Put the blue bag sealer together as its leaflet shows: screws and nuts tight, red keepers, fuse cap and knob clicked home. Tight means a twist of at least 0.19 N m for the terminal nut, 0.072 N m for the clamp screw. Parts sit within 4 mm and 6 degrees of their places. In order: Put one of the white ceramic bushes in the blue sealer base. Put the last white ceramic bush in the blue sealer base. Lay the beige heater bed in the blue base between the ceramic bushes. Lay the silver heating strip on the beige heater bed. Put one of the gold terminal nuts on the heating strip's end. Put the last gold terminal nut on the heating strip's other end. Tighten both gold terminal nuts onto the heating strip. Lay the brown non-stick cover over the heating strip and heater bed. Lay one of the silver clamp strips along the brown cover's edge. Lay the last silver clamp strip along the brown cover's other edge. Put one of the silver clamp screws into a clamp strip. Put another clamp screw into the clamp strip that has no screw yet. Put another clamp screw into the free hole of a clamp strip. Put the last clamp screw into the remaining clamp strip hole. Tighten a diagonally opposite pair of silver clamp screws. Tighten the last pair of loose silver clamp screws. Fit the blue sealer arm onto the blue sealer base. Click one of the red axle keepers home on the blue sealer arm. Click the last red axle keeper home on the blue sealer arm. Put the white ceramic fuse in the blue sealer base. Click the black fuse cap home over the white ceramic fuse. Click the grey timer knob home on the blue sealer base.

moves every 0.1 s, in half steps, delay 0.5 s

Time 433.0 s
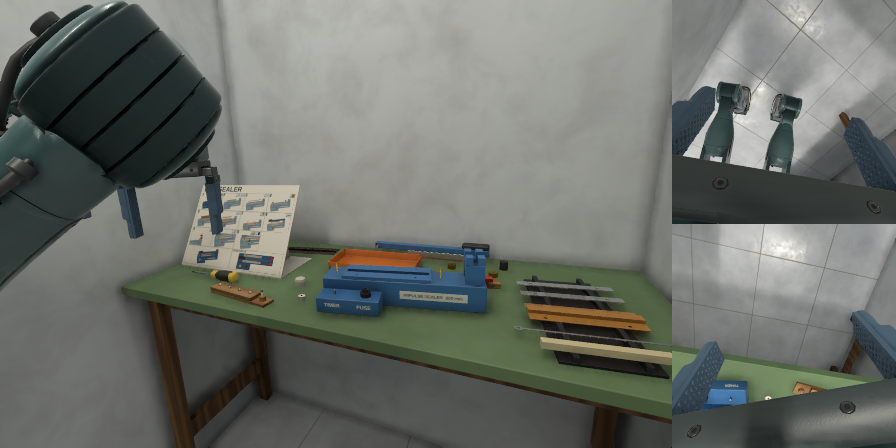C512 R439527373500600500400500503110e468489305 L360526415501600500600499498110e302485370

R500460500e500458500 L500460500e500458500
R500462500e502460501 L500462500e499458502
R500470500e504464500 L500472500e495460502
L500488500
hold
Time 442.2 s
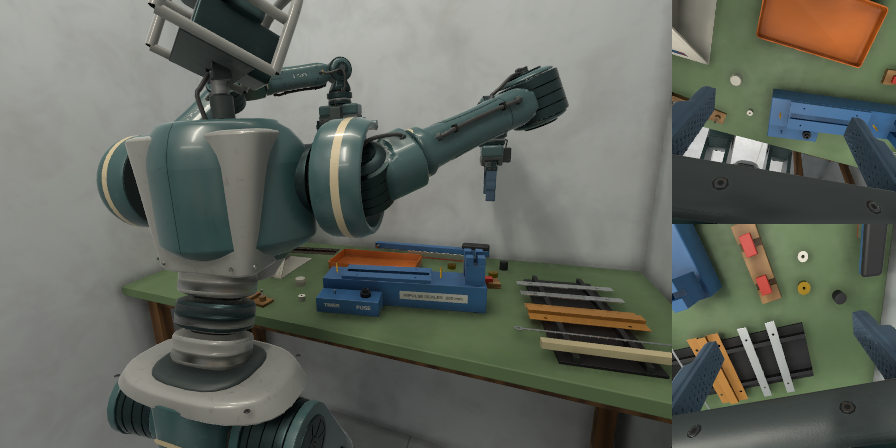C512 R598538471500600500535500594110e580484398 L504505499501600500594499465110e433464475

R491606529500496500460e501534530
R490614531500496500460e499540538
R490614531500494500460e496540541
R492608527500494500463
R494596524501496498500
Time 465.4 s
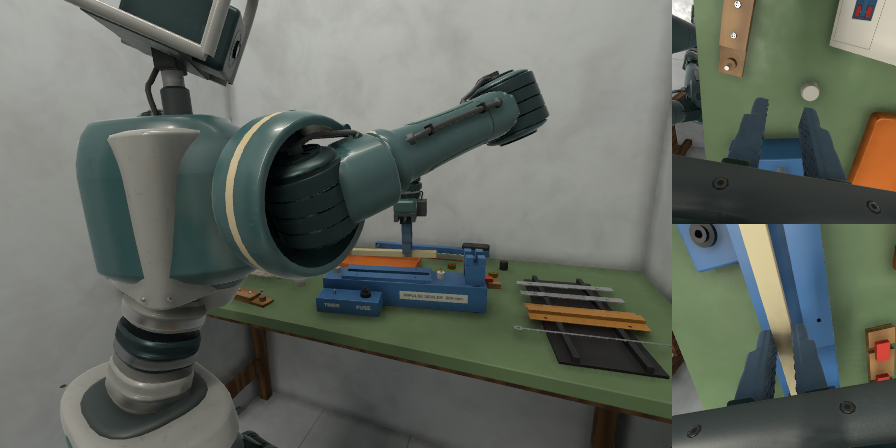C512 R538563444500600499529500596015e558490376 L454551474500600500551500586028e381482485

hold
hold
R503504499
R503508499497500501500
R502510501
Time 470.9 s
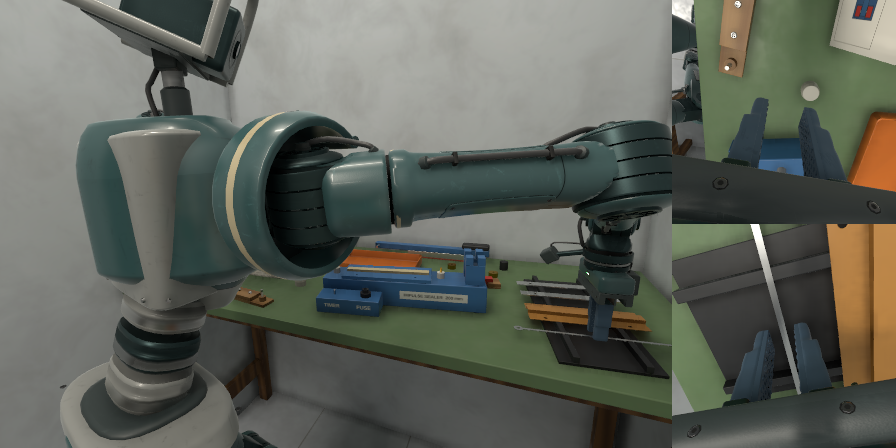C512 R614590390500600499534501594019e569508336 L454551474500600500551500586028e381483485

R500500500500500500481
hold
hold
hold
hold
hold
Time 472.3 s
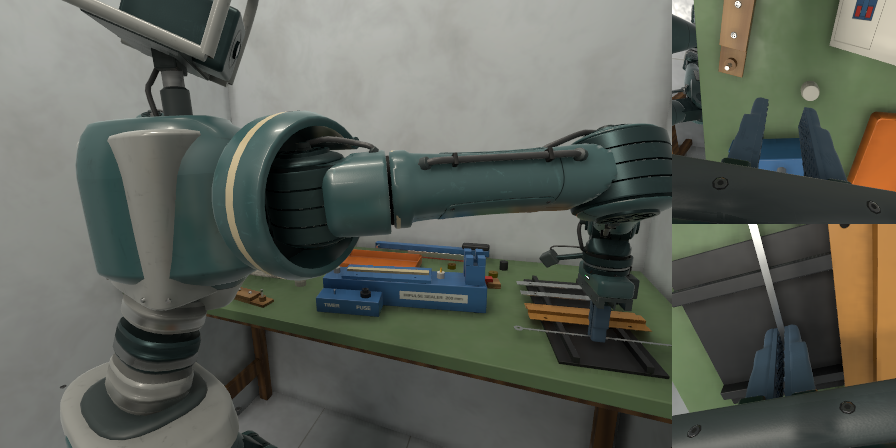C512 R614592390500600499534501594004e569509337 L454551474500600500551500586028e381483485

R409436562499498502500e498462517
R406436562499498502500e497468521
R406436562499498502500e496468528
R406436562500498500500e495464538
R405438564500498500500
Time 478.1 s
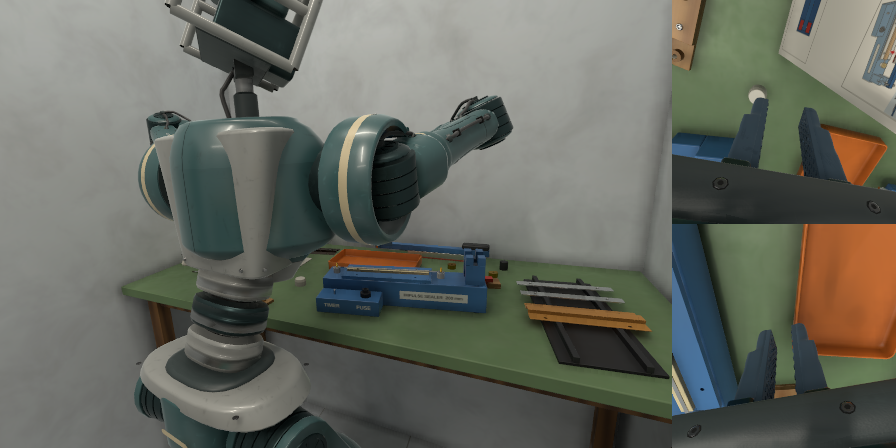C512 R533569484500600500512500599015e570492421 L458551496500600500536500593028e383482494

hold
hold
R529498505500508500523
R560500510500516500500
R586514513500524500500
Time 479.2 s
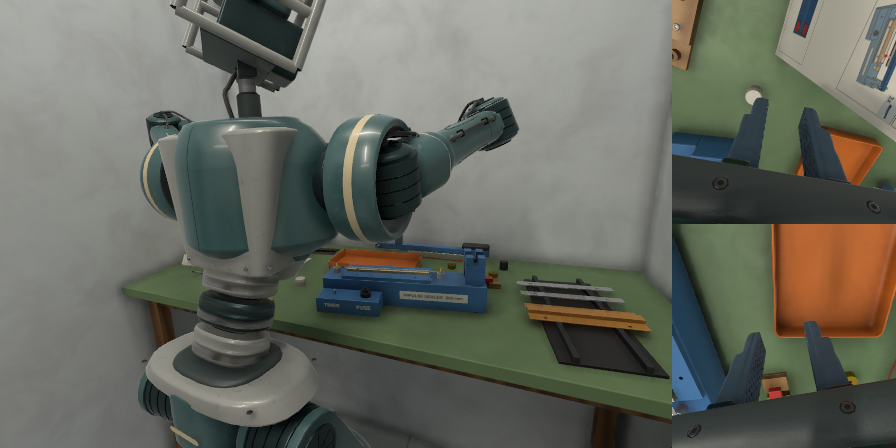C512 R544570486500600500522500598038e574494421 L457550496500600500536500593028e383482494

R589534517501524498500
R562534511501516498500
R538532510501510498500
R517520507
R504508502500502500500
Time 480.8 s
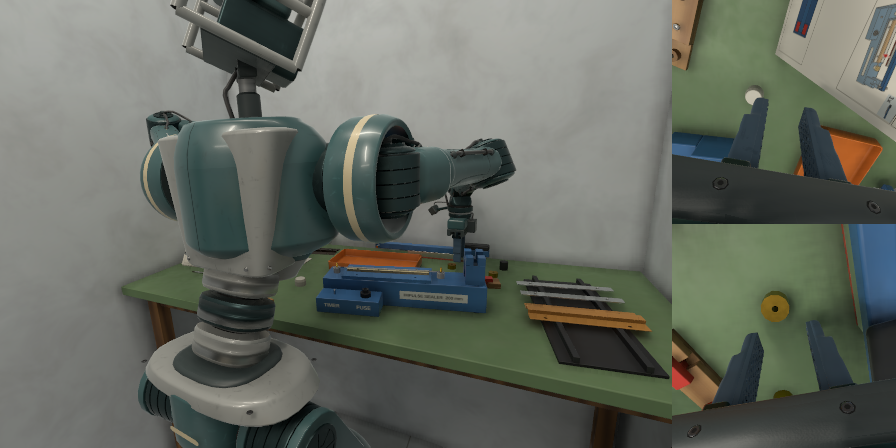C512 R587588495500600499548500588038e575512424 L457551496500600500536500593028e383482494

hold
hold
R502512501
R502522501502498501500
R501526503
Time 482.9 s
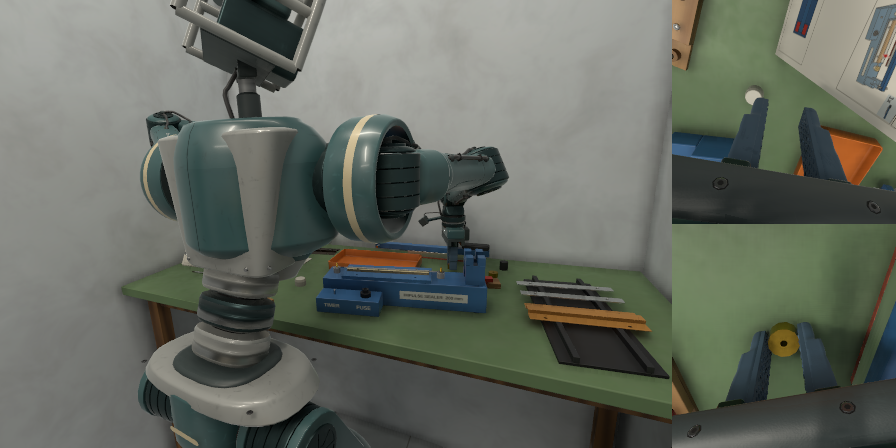C512 R583595496500600500514500599024e573516426 L457551496500600500536500593028e383483494

R496480498500498500500
R482460490500490500500
R461444481500480500500
R432436467499468502500
R409438454499456502500
R395450447499446502500e517448468
R387464444497442501500
R383472442497442501500
R383474442499442502500
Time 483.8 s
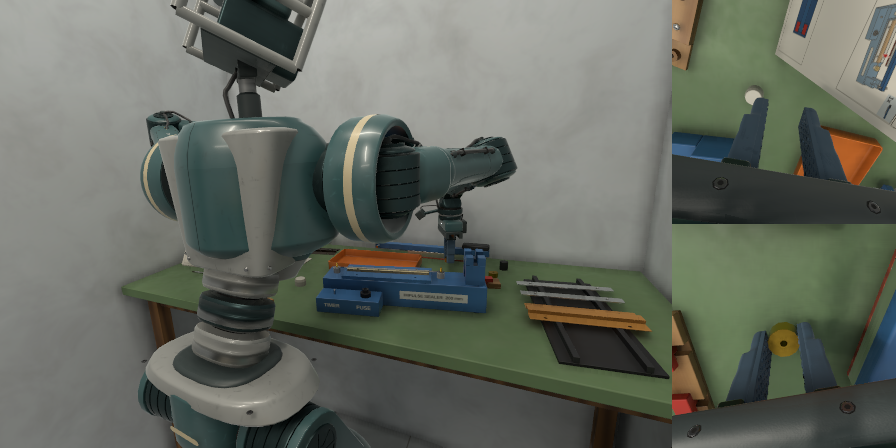C512 R579588494500600500507500600024e576509423 L457551496500600500536500593028e383483494

R383472442499440502500
R383474442500440500500e483474514
R381474443500440500500e472472526
R382476444497442501500e466476534
R388484447497444501500e463484539
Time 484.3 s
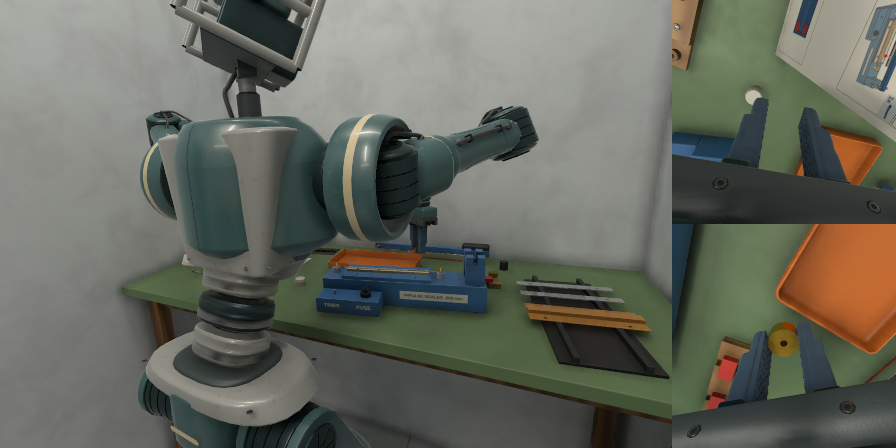C512 R551575481500600500460500592024e580497415 L457551496500600500536500593028e383482494

R399492451499448502500e459490541
R422508464499462502500
R449520476499476502500
R476516489500488500500
R493506496
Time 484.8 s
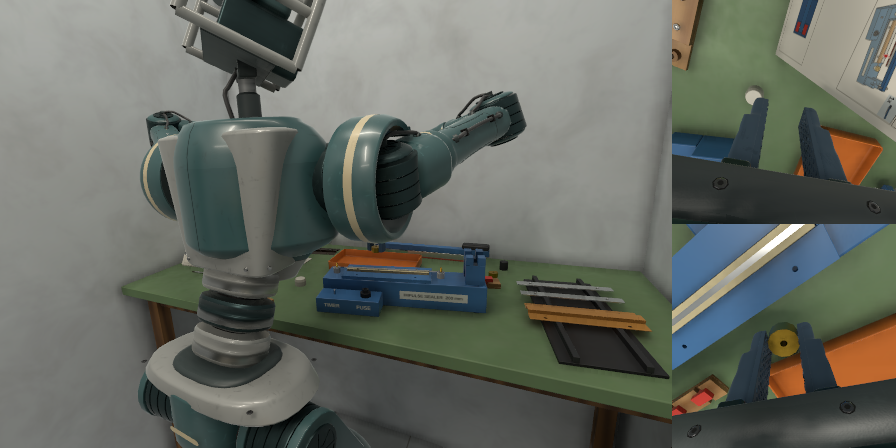C512 R519568465500600500418500557024e575490420 L457551496500600500536500593028e383483494

hold
hold
hold
R505506503
R507512504
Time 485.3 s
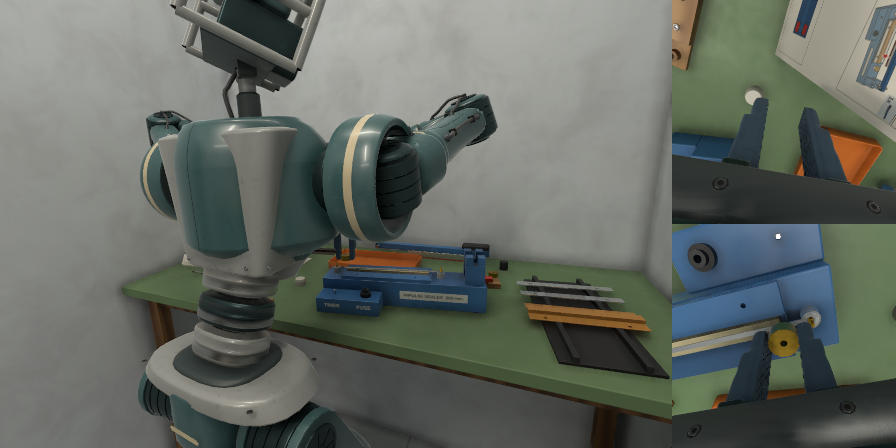C512 R501570457500600500404500529024e567490428 L457551496500600500536500593028e383482494

R505512503
R502510501
R500508500
R500510500
R500510500
R499510502502500501500
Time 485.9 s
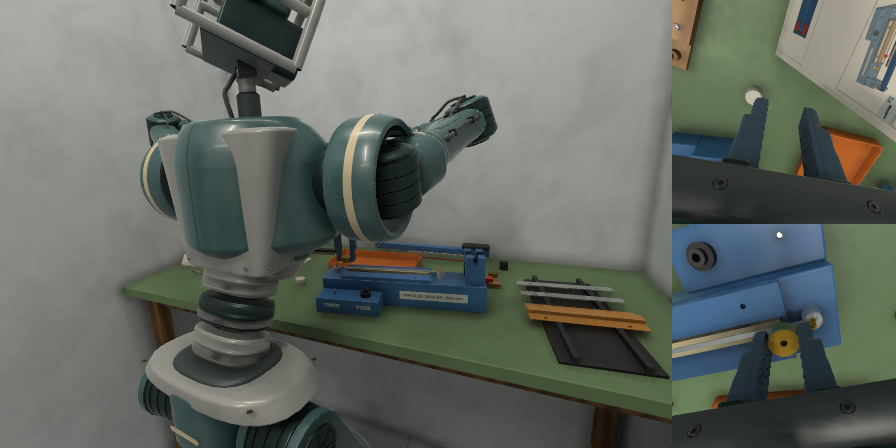C512 R502571457500600500404500529024e567491428 L457551496500600500536500593028e383482494

hold
R500502500
hold
hold
R500486500
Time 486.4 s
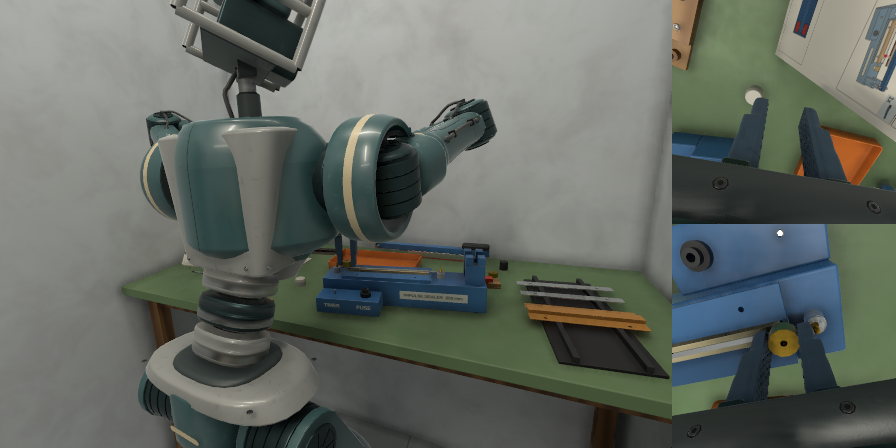C512 R502574457500600500404500529024e567492429 L457551496500600500536500593028e383482494

R498472499
R485474503
R471484507498498499500
R468494508
R474500506
R485502503
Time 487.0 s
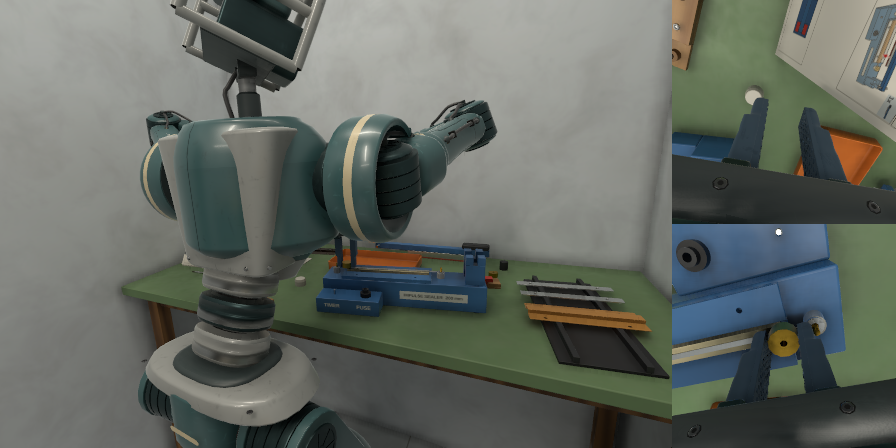C512 R502574457499600501404499529024e567492428 L457551496500600500536500593028e383482494

hold
hold
hold
R502506501
R502510501502500501500
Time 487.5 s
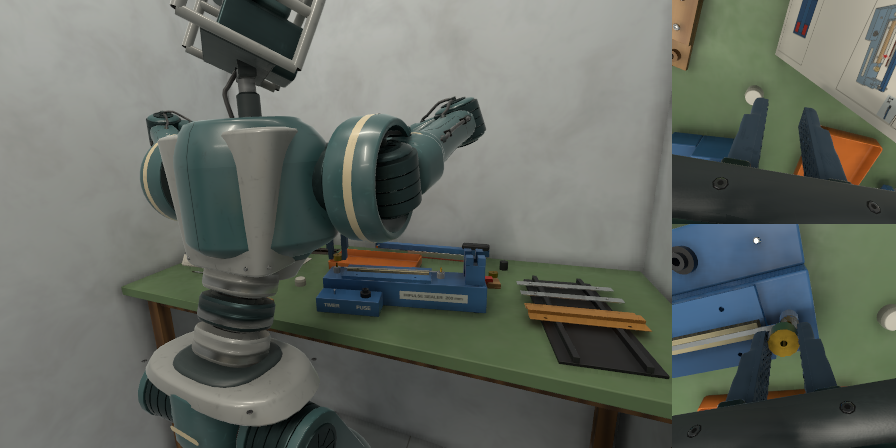C512 R496570459500600500404500528024e562491432 L457551496500600500536500593028e383482494

R502510501
R502508501
R500508500
R500510500
R500510500
R500510500
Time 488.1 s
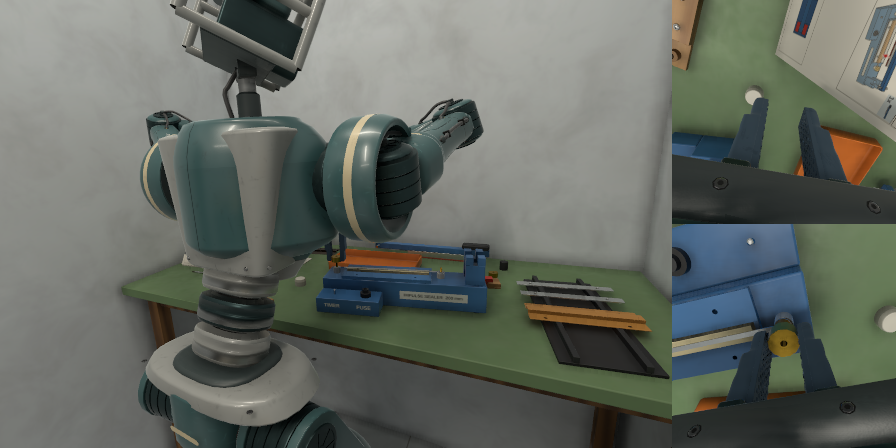C512 R496571459499600500404499528024e562492432 L457551496500600500536500593028e383482494

R500506500501500498500
hold
hold
R500504500500500500514
hold
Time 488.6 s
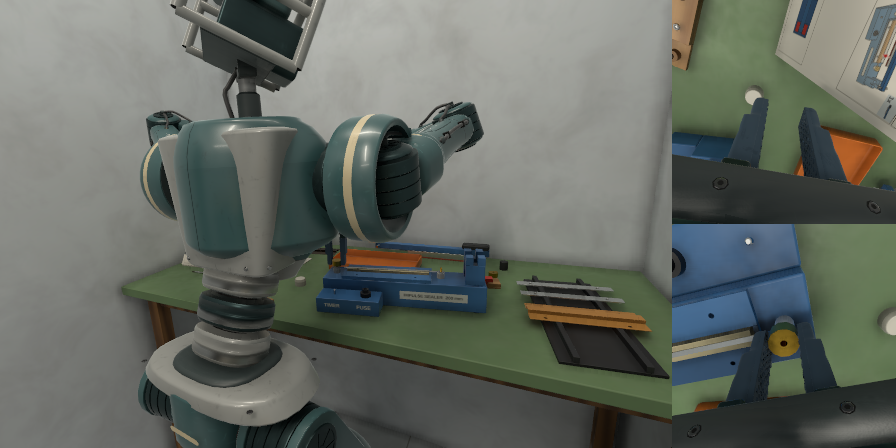C512 R496573459499600501404499528024e562493433 L457551496500600500536500593028e383482494

hold
hold
R500492500
R500480500
R517468502500506500500
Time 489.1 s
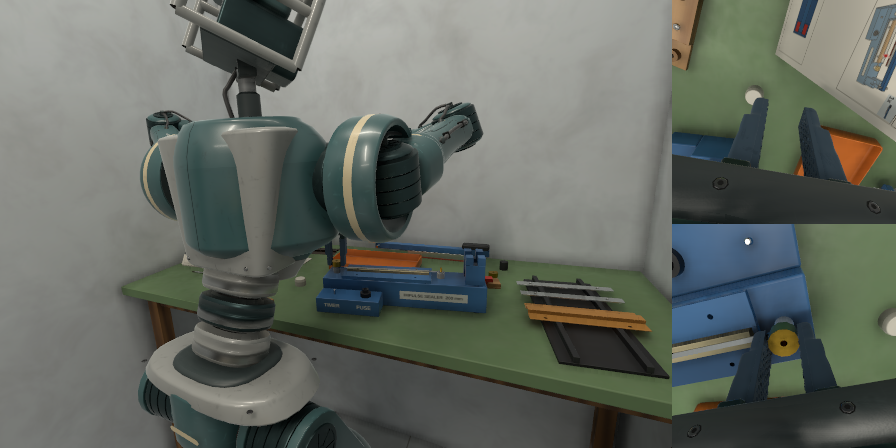C512 R496574459499600501404499528027e562493433 L457551496500600500536500593028e383482494

R545460506500518500500e528472465
R578468511500532500500
R608490516498544499500
R626508519498552499500
R633514521500554500500
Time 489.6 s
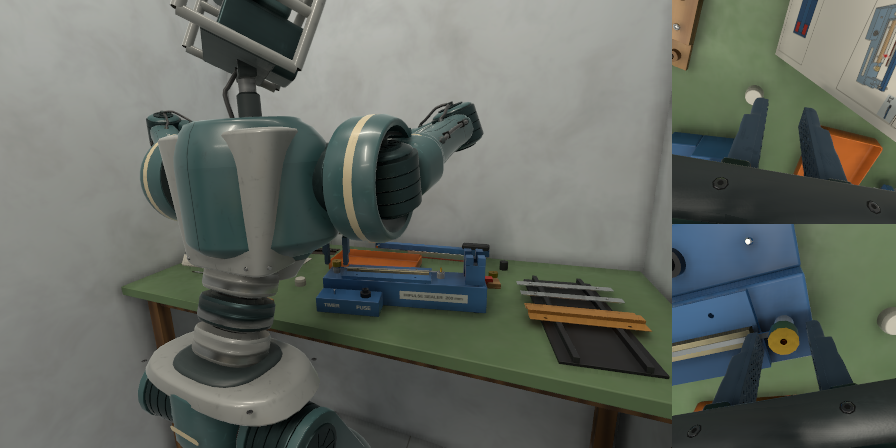C512 R496572459499600501404499528038e562492433 L457551496500600500536500593028e383482494

R633516521500554500500
R632520522500554500500e537514445
R630524521500554500500e531516453
R630526521500554500500e523518462
R630528521498554499500
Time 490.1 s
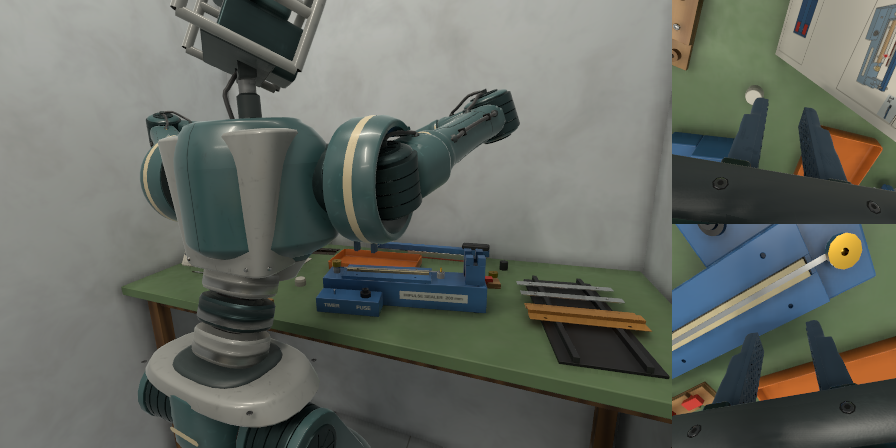C512 R518567463500600500418500557038e575490418 L457550496500600500536500593028e383483494

R630528521499554497500
R630528521501554498500
R630530521501554498500
R627530522501552498500
R618532522500548500500
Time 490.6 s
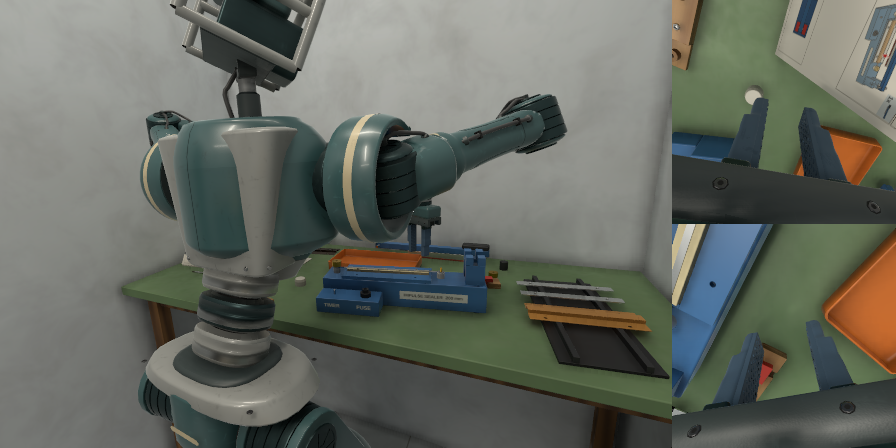C512 R554573468499600500456500590038e586495404 L457551496500600500536500593028e383482494

R595534518500538500500
R564538512501526498500
R534530509501514498500
R511514506
hold
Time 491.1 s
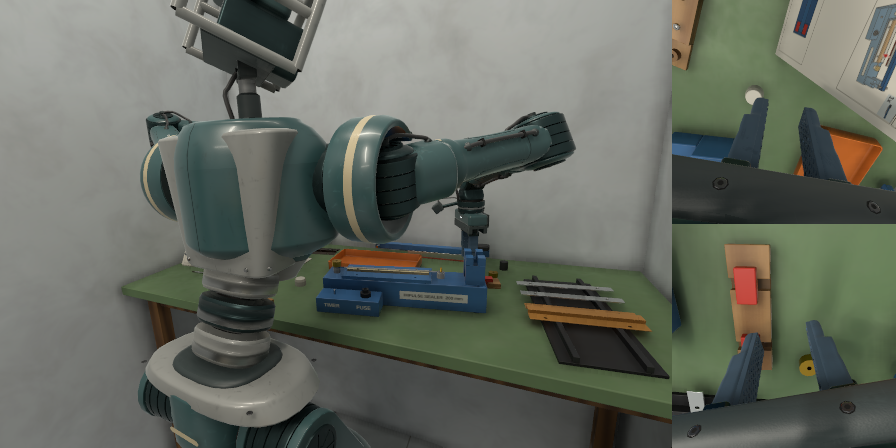C512 R590581474500600499506501600038e588503403 L457550496500600500536500593028e383483494

R497500501501500498500
hold
hold
hold
R502508501500496500500
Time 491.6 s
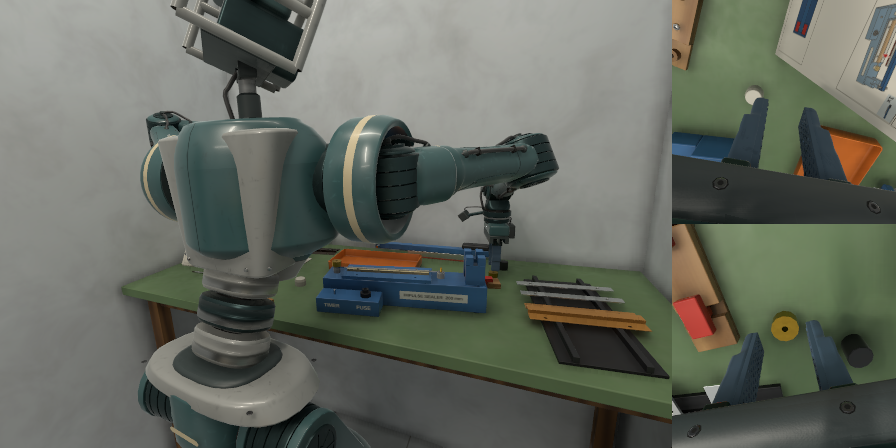C512 R606589476499600499527501596038e585510408 L457551496500600500536500593028e383483494

R504518502500492500500
R502526501
R500526500
R500520500
R500510500
R500504500
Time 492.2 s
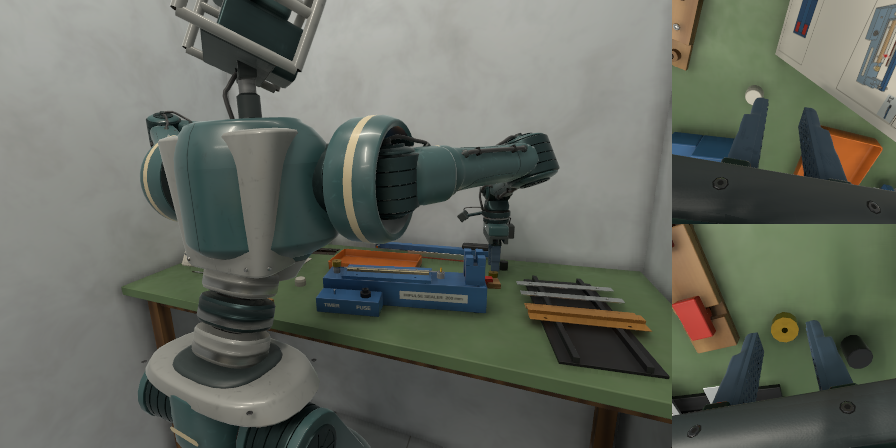C512 R605590476500600499526501596038e586510408 L457550496500600500536500593028e383483494

hold
hold
R500500500500500500462
hold
hold
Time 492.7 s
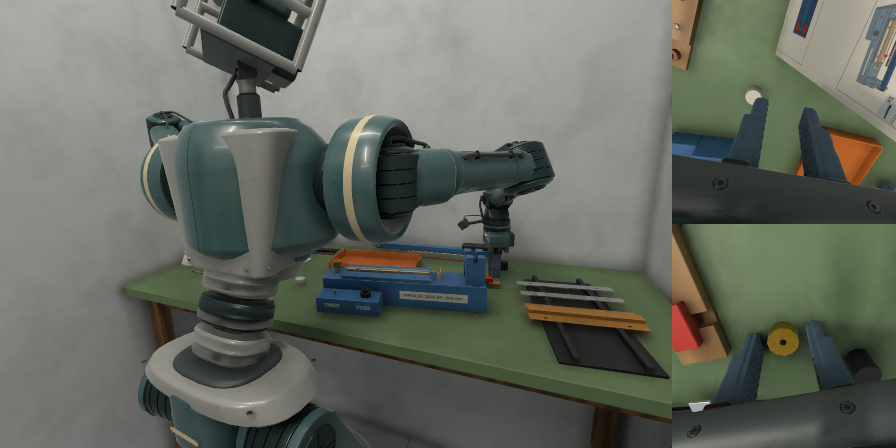C512 R606595477500600499524501597038e585514410 L457551496500600500536500593028e383483494

hold
hold
hold
hold
hold
R500492500
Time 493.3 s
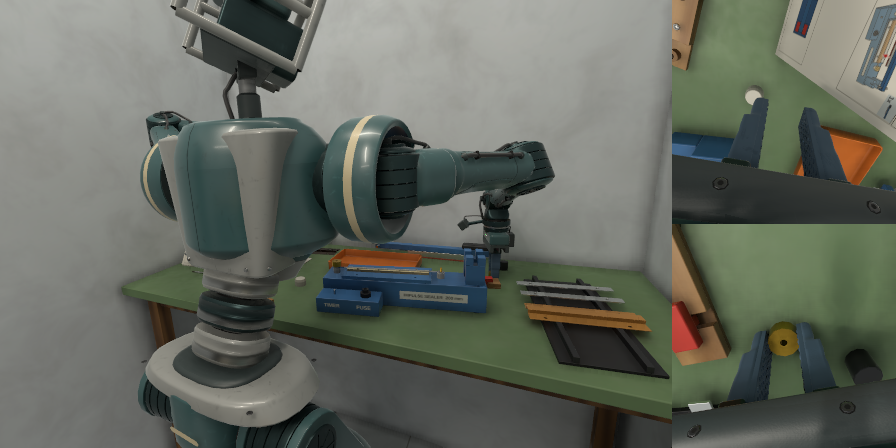C512 R606595477500600499524501597023e585514410 L457551496500600500536500593028e383483494

R496482498500498500500
R487458491502488501500e510466478
R473436478500474500500
R449420460500454500500
R429416447500438500500
R421414440499428502500
R417416438497424501500
R417418438497424501500
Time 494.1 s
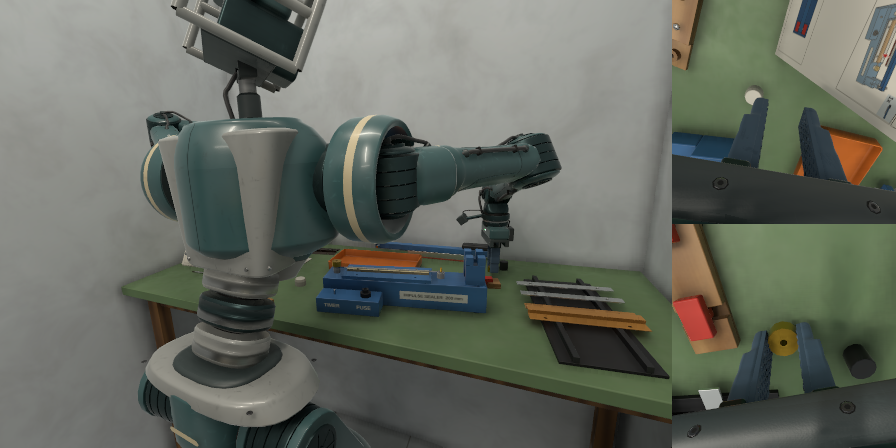C512 R604589475500600500518500598022e586510407 L457551496500600500536500593028e383483494

R416420438499424502500e502464442
R410442432497418501500
R406472430497414501500
R417520438497424501500
R437558454497440501500
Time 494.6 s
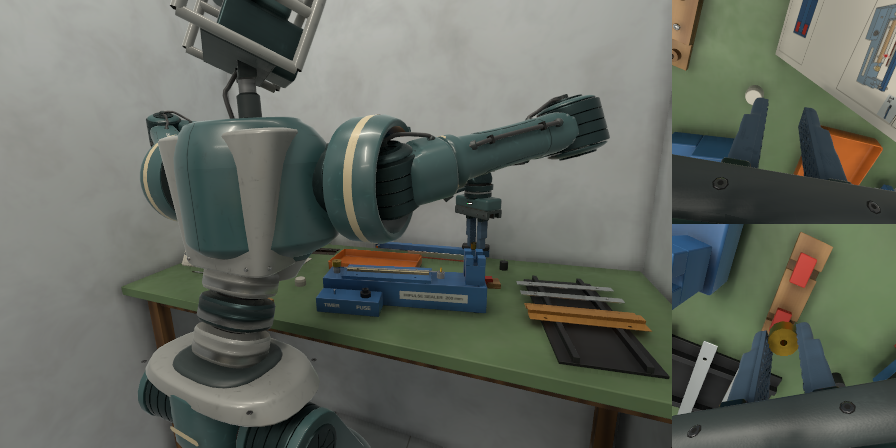C512 R584566461501600501458500591022e591497389 L457551496500600500536500593028e383483494

R459568471499462502500
R478556486499482502500e504518505
R492532493e502508505
R498510499500498500500e499500502
Re499496497
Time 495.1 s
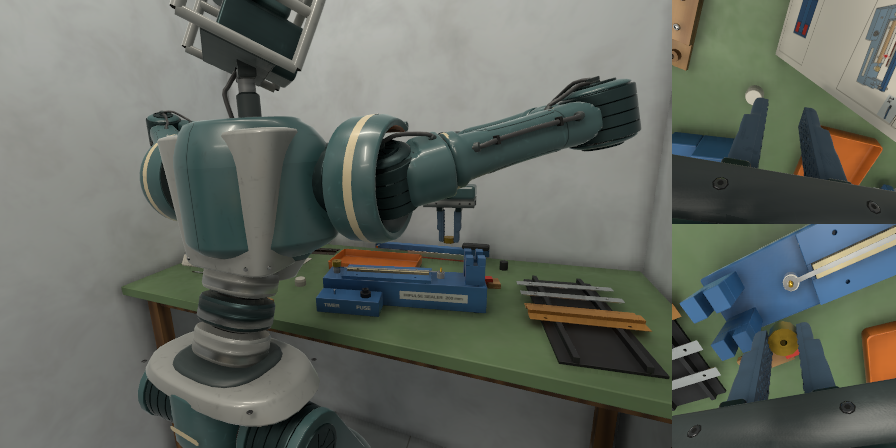C512 R563558445501600501411501546022e592493376 L457550496500600500536500593028e383482494

hold
hold
hold
R499506502
R499512502
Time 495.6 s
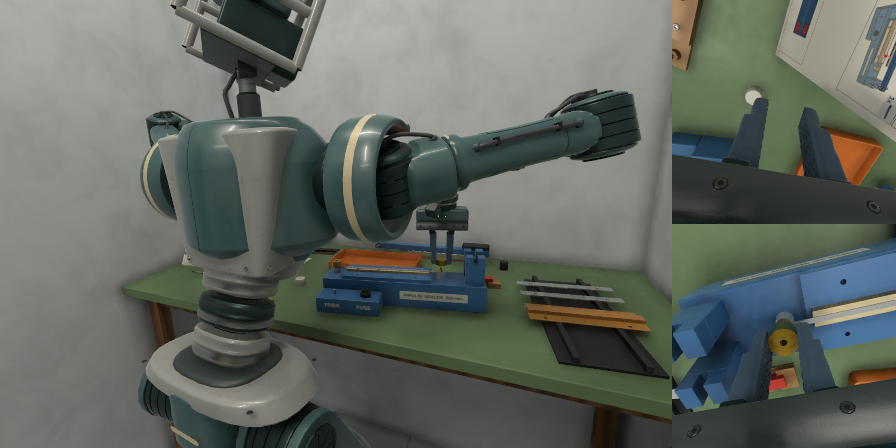C512 R557570441500600500404500528022e593497377 L457551496500600500536500593028e383482494

R502512501
R502508501
R500508500
R500510500
R500510500
R500510500
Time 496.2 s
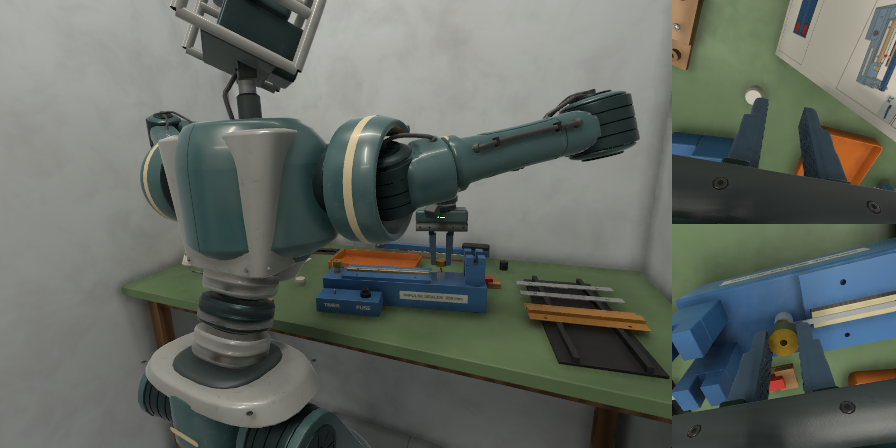C512 R557571441500600500404500528022e593497378 L457550496500600500536500593028e383483494

hold
hold
hold
L520496481500470500508
L542496461500438500500
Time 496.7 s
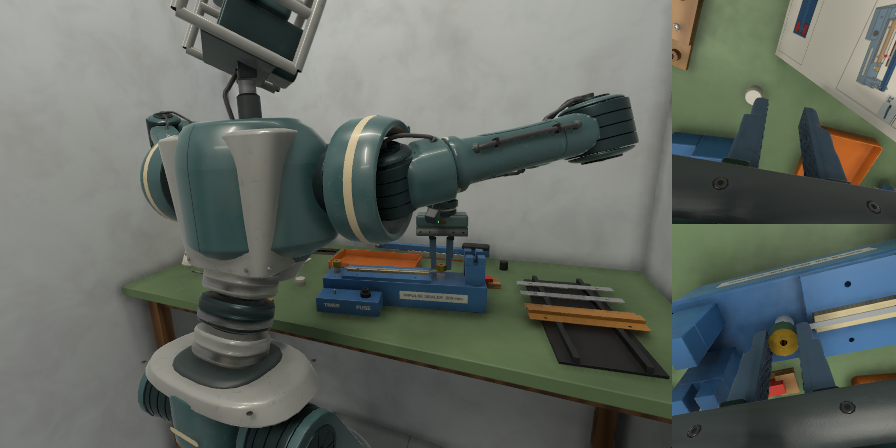C512 R558574441500600500404500528022e593498378 L457551496500600500536500593028e383483494

L557506447500416500500e572452510
L562520441500404500500e591450509
L567528436502398501500e605452505
L569530433500394500500e614458497
L570528431501392498500e615460486
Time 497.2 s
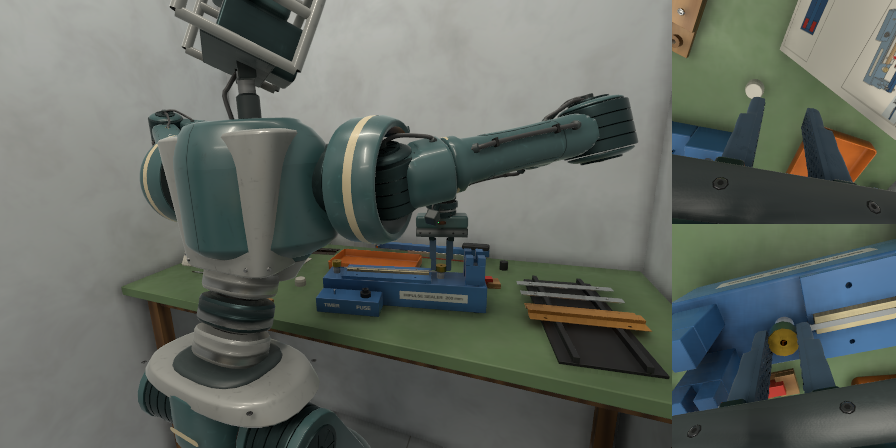C512 R558574441500600500404500528022e593498378 L459550494500600500528500596033e385482495

L571528434501390498500e618464476
L571528434499392497500e617468466
L567528436499396497500e612472454
L556530449501414498500
L540534465500440500500
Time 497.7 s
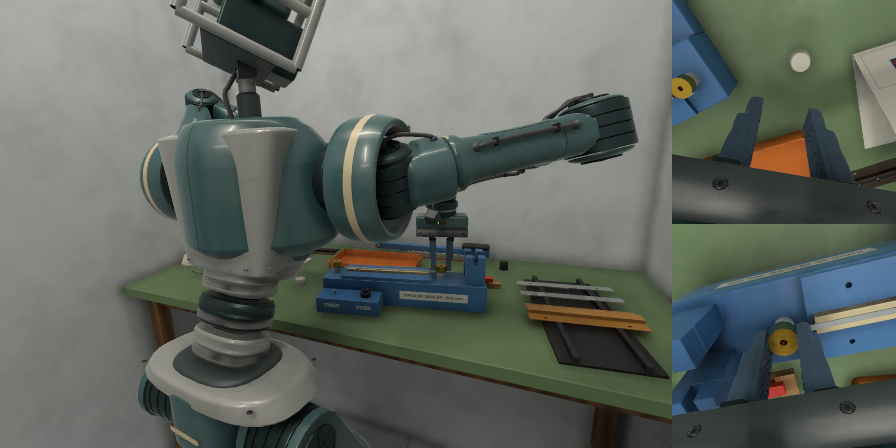C512 R557574441500600500404500528022e593498378 L477556476499600500435499576036e410469496

L522526480498466499500
L509512491498486499500
hold
hold
R500504500500496500514 L502502501501496498500
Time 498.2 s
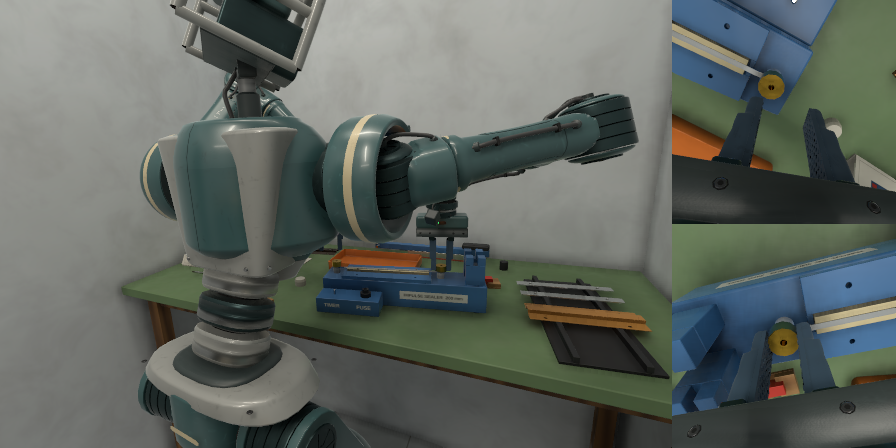C512 R557574441500600500404500528022e593498378 L494564460499600501400500498036e441461486

R498502499500476500500 L504508502501476498500
R498498499502456501500 L504516502500454500500
R498496499502446501500 L502522501500444500500
R500498500500444500500 L500522500501442498500
R500500500498444499500 L500518500500442500500
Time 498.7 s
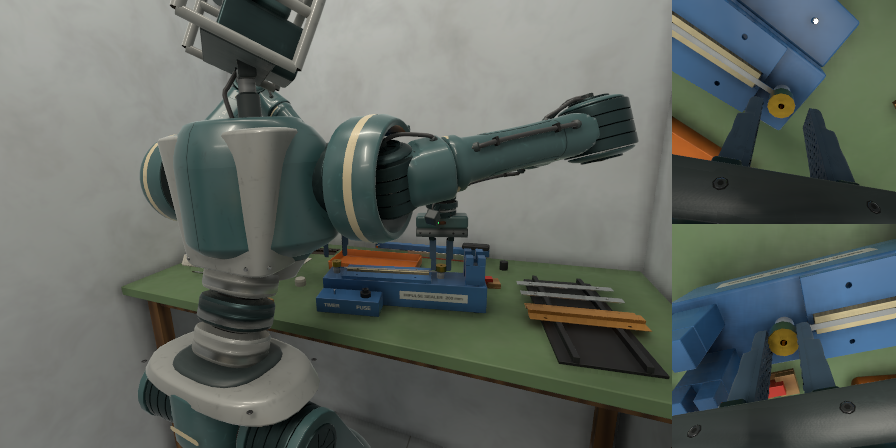C512 R557574441500600500404500528022e593498378 L496567458500600500401500487036e447461484

R500500500500448500500 L500514500500446500500
R500500500500468500500 L500508500500466500500
hold
hold
hold
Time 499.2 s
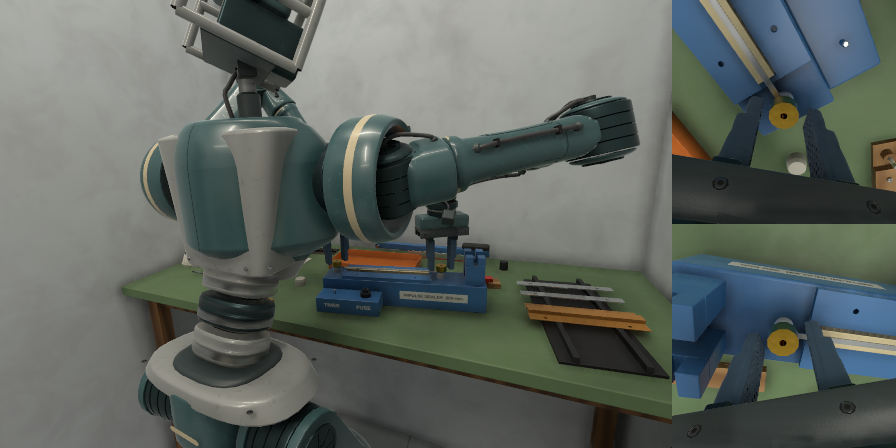C512 R557574441500600500401500486036e593499378 L497571459501600500416501445036e451460480

R500500500500550500483e499492502 L500500500500550500483
R500500500500598500500 L500502500500600500500
R500500500500618500500 L499502502500618500500
R498502499502620501500e500496496 L500500500500618500500
R498502499502620501500 L500500500500620500500
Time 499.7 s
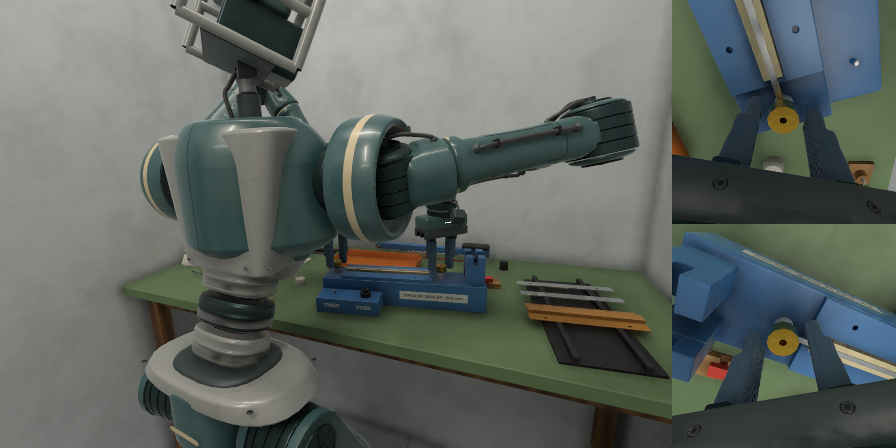C512 R557574441500600500406500467036e593499378 L497573459501600500429500430036e454458476

R498502499500620500493 L502500501500620500493
R498502499499620502500 L502500501500618500500
R498502499501618503504e499500502 L502500501500618500504
R497502501502618501500 L503500499500620500500
R497502501500620500500 L503502499500620500500
